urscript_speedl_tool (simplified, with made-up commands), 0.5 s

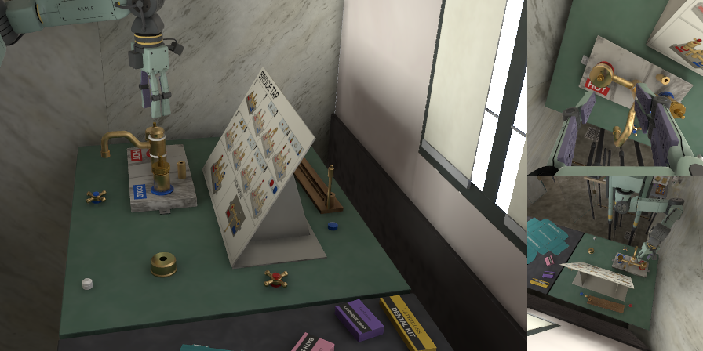R -250 528 1361, 0 100 1, 62 0 -79, 58. Base. Camera 1456, 1 46 89, 100 -2 0

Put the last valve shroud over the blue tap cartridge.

speedl(in_tool([-0.108, 0.206, 0.003, 0.00, 0.01, -0.02]), a=5)
rq_move(131)
set_base([0.000, 0.000, 0.000])
